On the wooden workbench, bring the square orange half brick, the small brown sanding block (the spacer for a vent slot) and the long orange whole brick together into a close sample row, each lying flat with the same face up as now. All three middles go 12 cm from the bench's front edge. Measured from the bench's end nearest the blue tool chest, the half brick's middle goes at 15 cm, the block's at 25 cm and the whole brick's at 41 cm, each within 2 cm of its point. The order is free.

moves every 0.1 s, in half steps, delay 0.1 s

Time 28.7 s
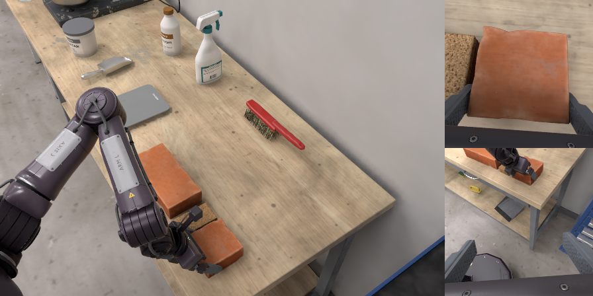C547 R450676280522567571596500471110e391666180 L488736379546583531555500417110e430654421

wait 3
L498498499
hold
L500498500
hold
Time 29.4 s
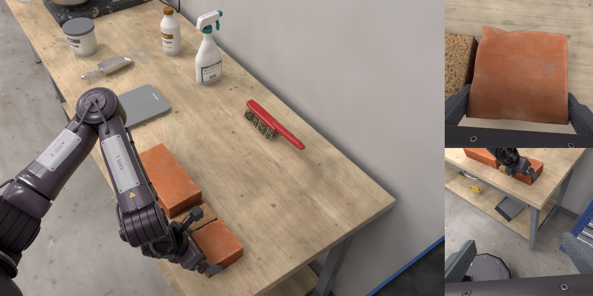C547 R450676280522567571596500471110e391666180 L489736379546584530555500417110e430654421

hold
L496494498
L494476495e499478493
L488454492e490456489
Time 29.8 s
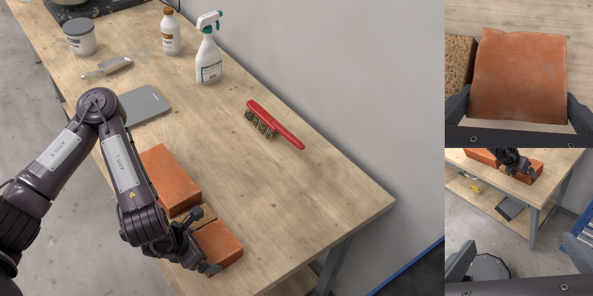C547 R450676280522567571596500471110e391666180 L489735378546584530555500417110e430654421

L483430490e479436484
L480416486e468424479
L476408485e460422477
L475410487e455430478
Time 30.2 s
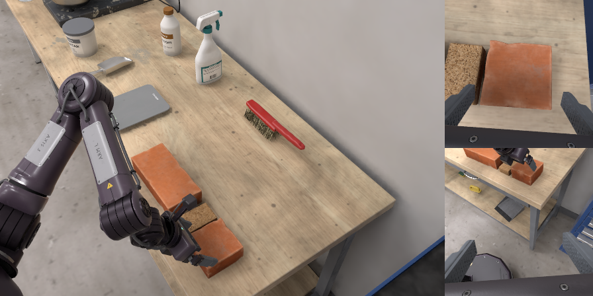C547 R450676280522567571596500471110e391666180 L485719376546583530555500417110e425642418

L479424488e461444480
L484444491e471462482
L491470496e485480489
Le498492495
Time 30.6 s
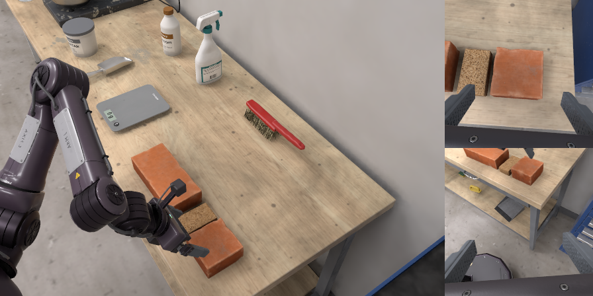C547 R449676280522567571596500471110e391666180 L481705374546583530555500417110e416630415

hold
hold
hold
hold
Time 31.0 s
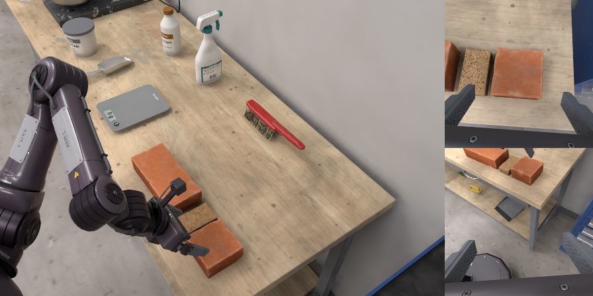C547 R450676280522567571596500471110e391666180 L481704374546584530555500417110e415629414

hold
hold
hold
hold
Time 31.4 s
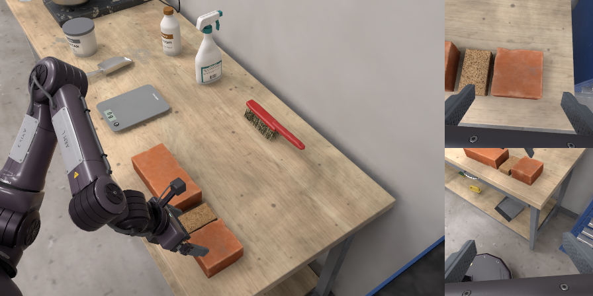C547 R450676280522567571596500471110e391666180 L481704374546584530555500417110e415629414

hold
hold
hold
hold
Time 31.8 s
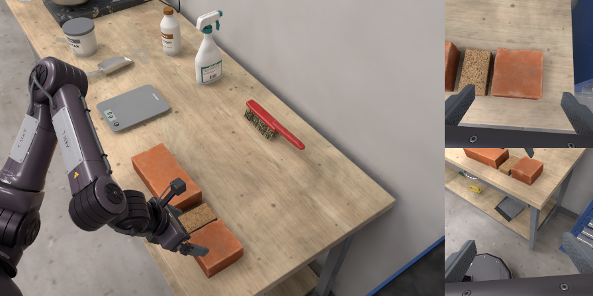C547 R450676280522567571596500471110e391666180 L481704374546584530555500417110e415629414

done
